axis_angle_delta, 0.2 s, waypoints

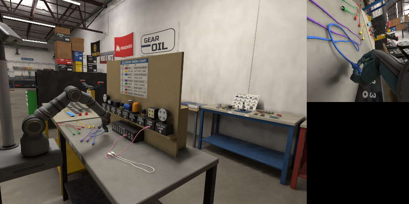R 566 188 911, 38 9 -92, 0 99 10, 3, tips 16 27 90, 16 49 92, 5 38 53. Base. Camera 10 -1085 1383, 63 76 -15, 77 -64 4

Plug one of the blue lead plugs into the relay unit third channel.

position: 1.0 -0.5 -0.4; rotation: -0.06 0.95 0.29 3.4; gripper: 0.0; thumb: 0.2 1.6 -0.8; index: 0.2 -1.5 -1.0; middle: 0.0 0.0 0.0
base: 0.0 0.0 0.0
